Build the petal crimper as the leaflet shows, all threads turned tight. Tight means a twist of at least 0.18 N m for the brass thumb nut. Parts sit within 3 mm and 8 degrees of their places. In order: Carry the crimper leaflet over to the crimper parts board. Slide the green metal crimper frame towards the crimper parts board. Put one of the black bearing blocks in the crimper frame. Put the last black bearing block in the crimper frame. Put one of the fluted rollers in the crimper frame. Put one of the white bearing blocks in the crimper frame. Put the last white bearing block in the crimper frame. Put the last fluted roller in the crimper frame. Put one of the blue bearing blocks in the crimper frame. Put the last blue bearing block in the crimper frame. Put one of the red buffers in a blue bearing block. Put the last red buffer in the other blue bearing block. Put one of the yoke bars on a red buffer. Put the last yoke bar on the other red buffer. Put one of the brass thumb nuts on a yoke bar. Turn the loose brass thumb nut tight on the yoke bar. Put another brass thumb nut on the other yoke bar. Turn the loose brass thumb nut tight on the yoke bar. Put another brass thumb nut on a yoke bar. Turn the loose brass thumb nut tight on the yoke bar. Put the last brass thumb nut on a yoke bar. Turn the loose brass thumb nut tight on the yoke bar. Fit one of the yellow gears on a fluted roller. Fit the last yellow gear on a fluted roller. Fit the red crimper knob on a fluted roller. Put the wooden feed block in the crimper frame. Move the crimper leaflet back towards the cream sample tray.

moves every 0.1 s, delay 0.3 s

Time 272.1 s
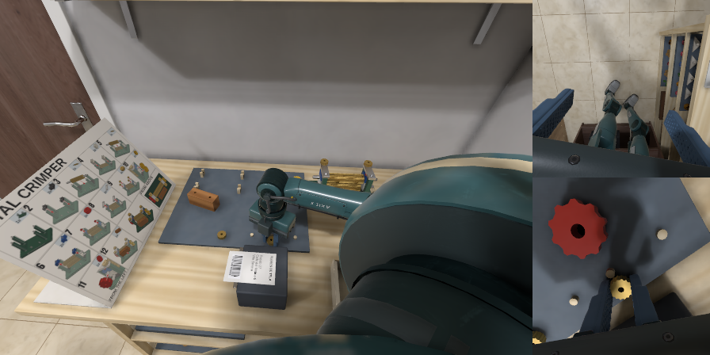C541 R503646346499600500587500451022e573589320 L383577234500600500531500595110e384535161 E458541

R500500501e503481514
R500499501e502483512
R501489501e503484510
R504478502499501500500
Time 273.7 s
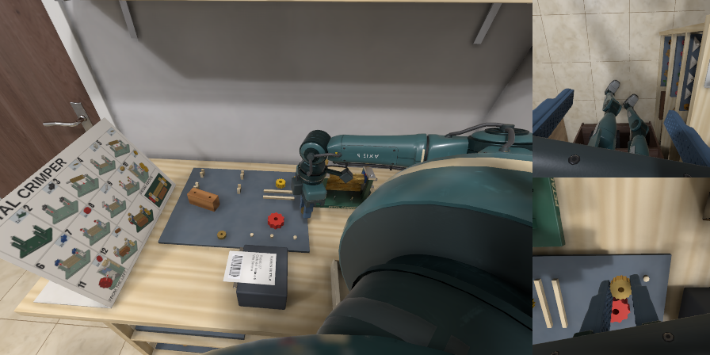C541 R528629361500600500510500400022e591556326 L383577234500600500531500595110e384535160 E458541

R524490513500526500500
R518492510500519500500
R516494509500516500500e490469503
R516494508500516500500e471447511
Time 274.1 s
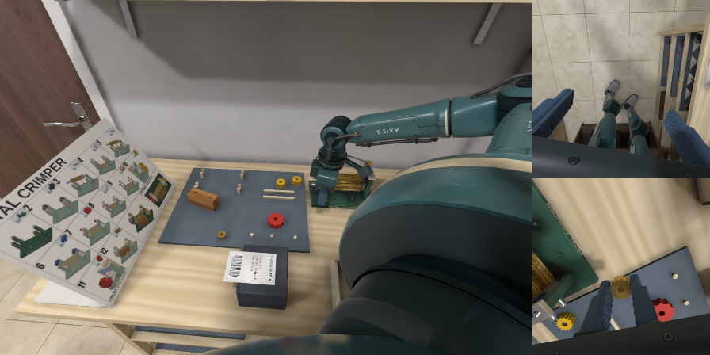C541 R540625367500600500469500405022e593536326 L383577234500600500531500595110e384535160 E458541

R518492511500521499500e460443513
R522489515501528500500e462456509
R528489517501531500500e470470505
R530488518500532500500e476480504
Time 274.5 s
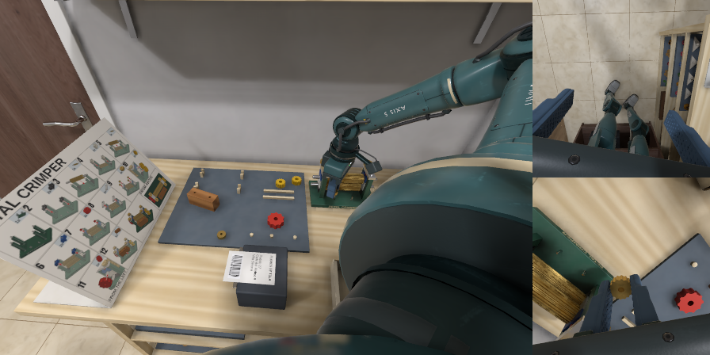C541 R548622371500600500441500419022e587520328 L383577234500600500531500595110e384536160 E458541

R529488517500532501500e479487505
R528489516500532501500e480491505
R529489516500532500500e479494507
R529489515499532500500e478498509
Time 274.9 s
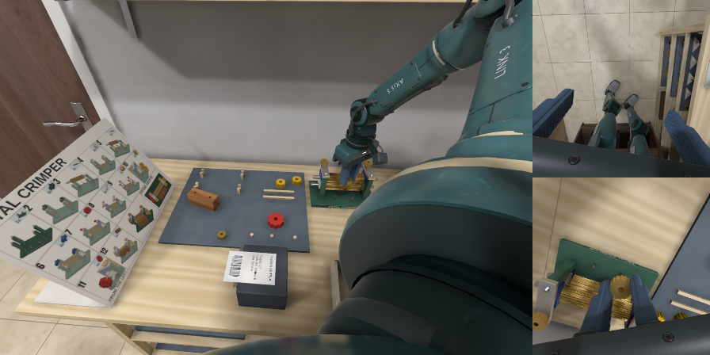C541 R561617379501600500411501455022e573505331 L383577234500600500531500595110e384535161 E458541

R527490515499531500500e475502511
R524492514500530500500e472507513
R518498511501522500500e480509511
R512504508501512500500e492511509
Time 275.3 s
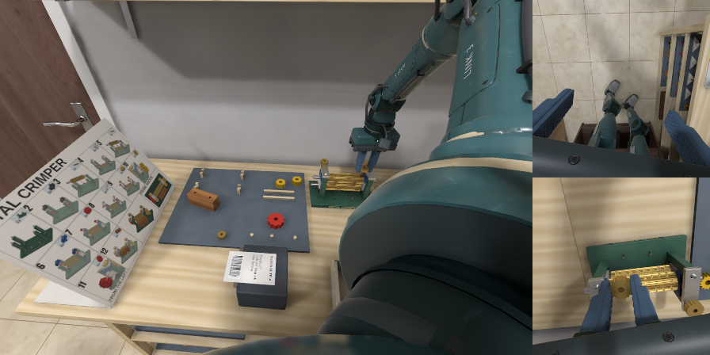C541 R574612386501600499400501502022e565503334 L383577234500600500531500595110e384535161 E458541

R506505504500505501500e498508505
R502503501
hold
hold
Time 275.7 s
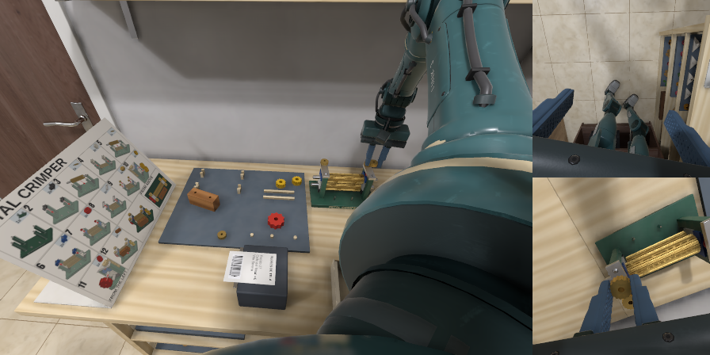C541 R581611390502600500404502529022e557507338 L383577234500600500531500595110e384536161 E458541

hold
hold
R501501499500492500500
R502503498500485500500
R502504498500482500500
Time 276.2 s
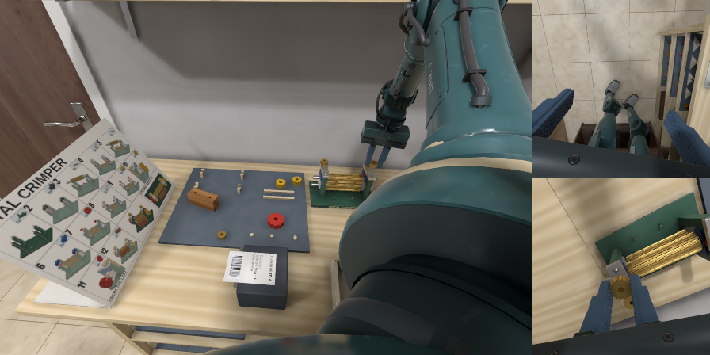C541 R581612390501600499404501529022e557508339 L383577234500600500531500595110e384535160 E458541

R502504498500481500500
R502504498500481500500
R502505498500483500500
R501509499500489500500
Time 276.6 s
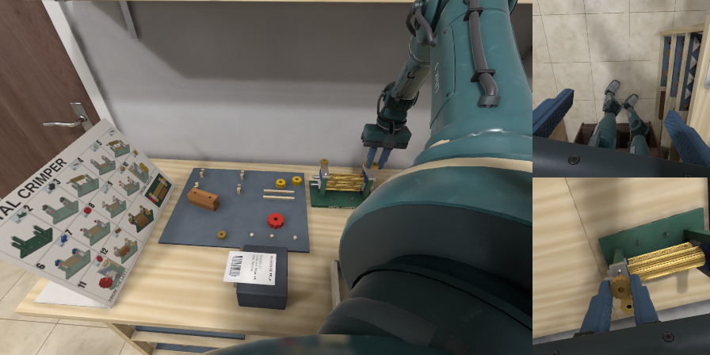C541 R582613390501600499400501508022e559508338 L383577234500600500531500595110e384535160 E458541

R501514499500495500500
R500513500500498500500
R500509500
hold
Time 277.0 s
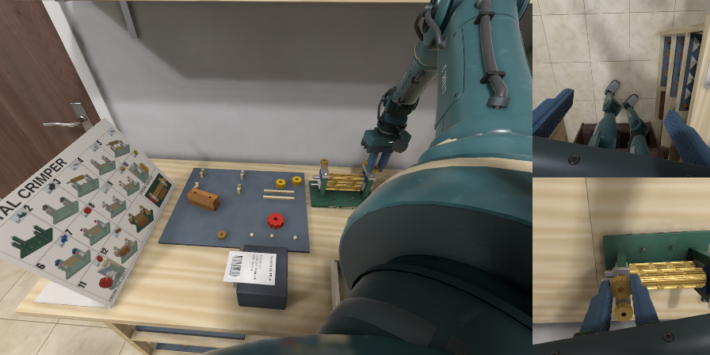C541 R582616389501600499401501488022e562509338 L383577234500600500531500595110e384535161 E458541

R501502500
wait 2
R501502500500515500500
R501502500500527500500
R501502500500521500500
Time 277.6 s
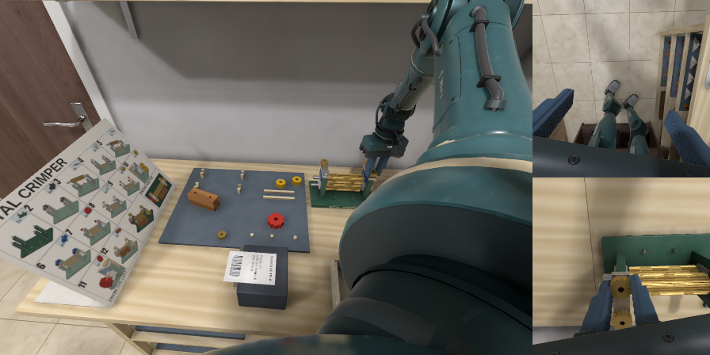C541 R582619389501600499401501486023e563512339 L383577234500600500531500595110e384535161 E458541

hold
hold
R501502500500491500511
R501502500500479500500
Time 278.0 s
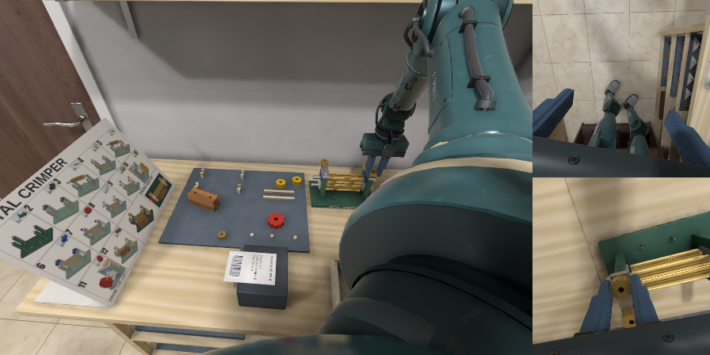C541 R582619389501600499400501509022e560512340 L383577234500600500531500595110e384535161 E458541

R501501500500462500500
R500499500500448500500
R500499500500442500500
R500500500500441500500
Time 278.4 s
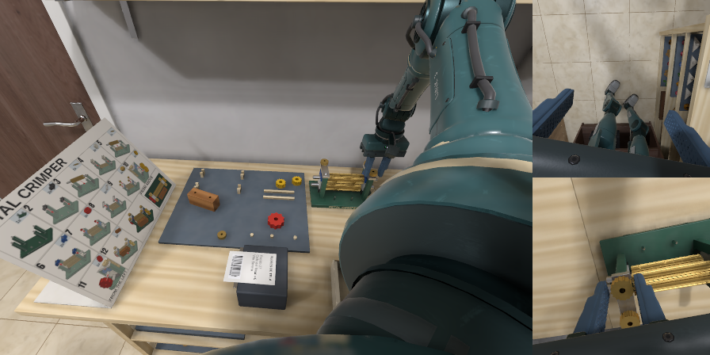C541 R582620389501600499400501497034e562512339 L383577234500600500531500595110e384535160 E458541

R501500500500441500500
R500500500500441500500
R501499500500441500500
R500499499500441500500
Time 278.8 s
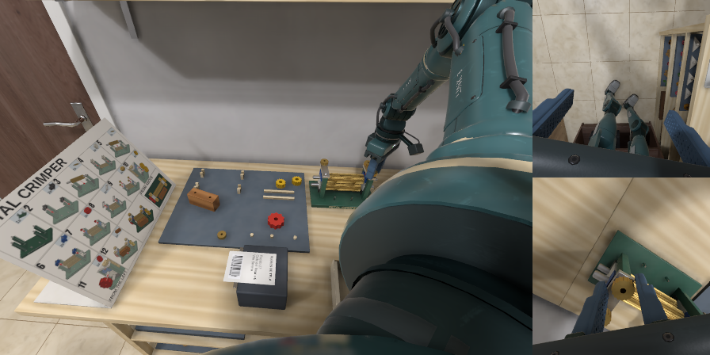C541 R582620389501600499434500425033e570513336 L383577234500600500531500595110e384535161 E458541

R500500499500441499500
R500500500500441499500
R501500500500441500500
R501500500500441500500
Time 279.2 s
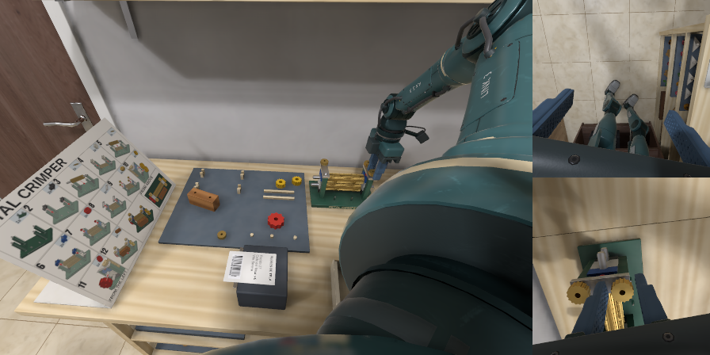C541 R582620389500600499516499401033e578515333 L383577234500600500531500595110e384535160 E458541

R501500499500441500500
R500500499500440500500
R500500500500440500500
R500500500500441500500
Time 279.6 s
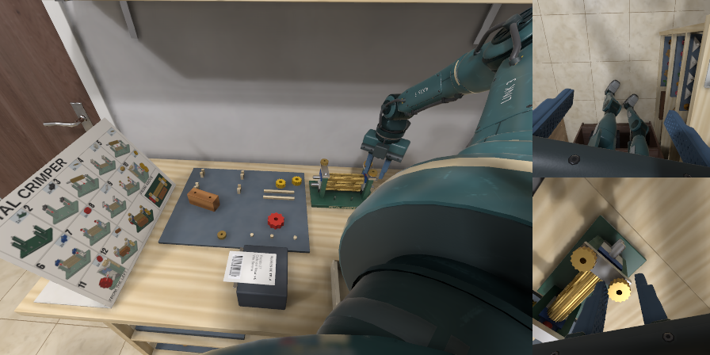C541 R582620389501600499587499450033e584518330 L383577234500600500531500595110e384535160 E458541

R500500500500441500500
R500500499500440500500
R500500500500440500500
R500500500500441500500
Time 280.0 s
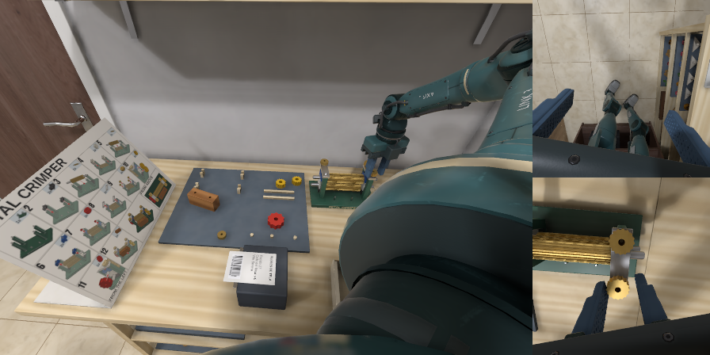C541 R582620389501600499593500536033e589522327 L383577234500600500531500595110e384535160 E458541

R501500500500441500500
R500500500500440500500
R500500500500440500500
R500500500500445500467
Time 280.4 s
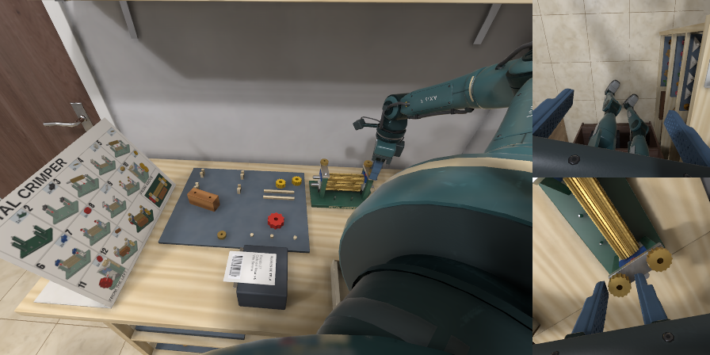C541 R582619389500600500541500591033e592525326 L383577234500600500531500595110e384535161 E458541

R500499500500465499500
hold
R501500498499498500500
hold
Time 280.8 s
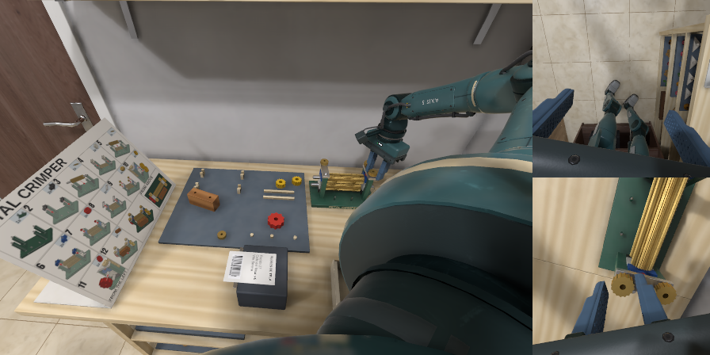C541 R582619389500600499448500585033e593527325 L383577234500600500531500595110e384535160 E458541

hold
R501501497499505500500
R501501497499525500500
R501501497499546500500
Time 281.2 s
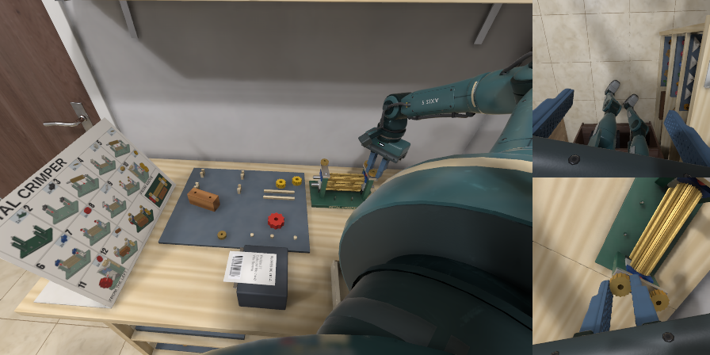C541 R582619389500600500438500579023e593528324 L383577234500600500531500595110e384535160 E458541

R501501497499556500500
R501501498499558500500e494492503
R501501499499559500500
R501501499500559500500
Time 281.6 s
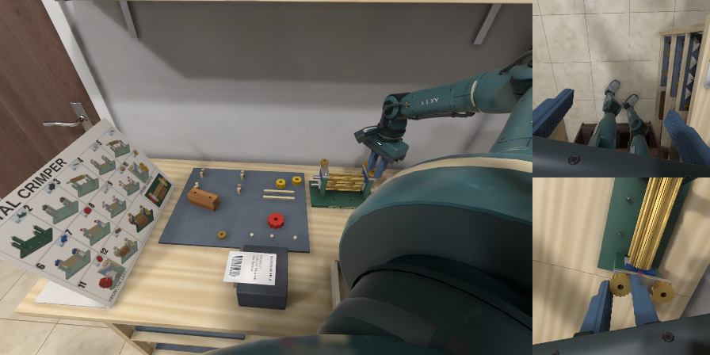C541 R582619389500600500468500595023e593527325 L383577234500600500531500595110e384535160 E458541

R501500500500558500500
R501500501500558500500
R501500501500559500500
R502500502500559500500
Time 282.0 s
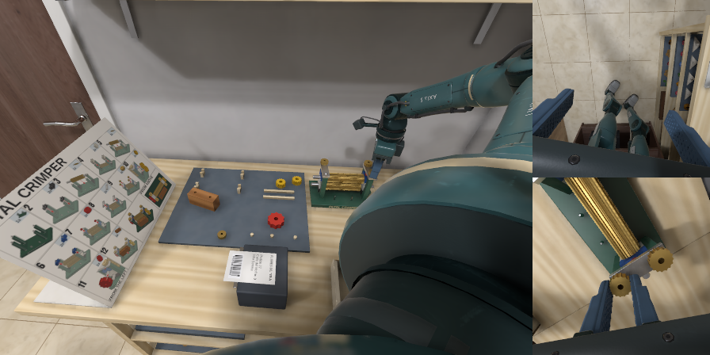C541 R582619389501600499550500586023e591524326 L383577234500600500531500595110e384535161 E458541

R502501502500559500500
R503501503500559500500
R503501503501558499500
R503501503501559499500
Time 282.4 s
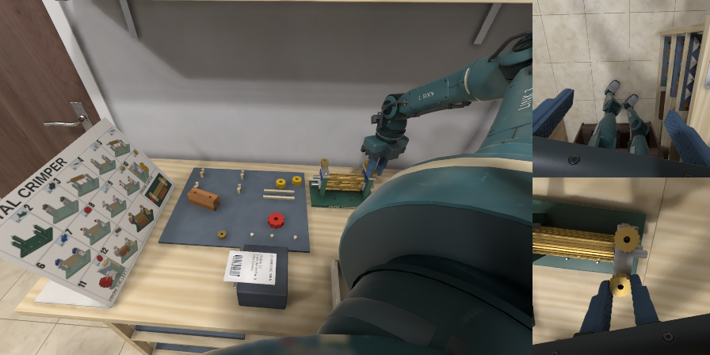C541 R582619388500600499598500519023e588521328 L383577234500600500531500595110e384535161 E458541

R504501503500559499500
R504501502500559499500
R505501502500558499500
R505501502500558499500
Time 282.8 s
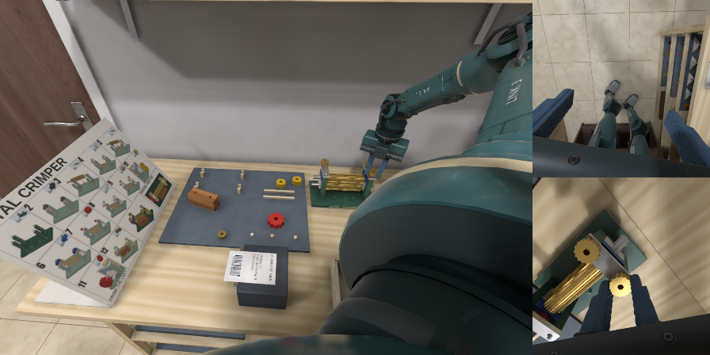C541 R581619388500600499579500438023e584518330 L383577234500600500531500595110e384535161 E458541

R505501501500559499500
R505501500499559499500
R505501500499559499500
R504501499499558499500
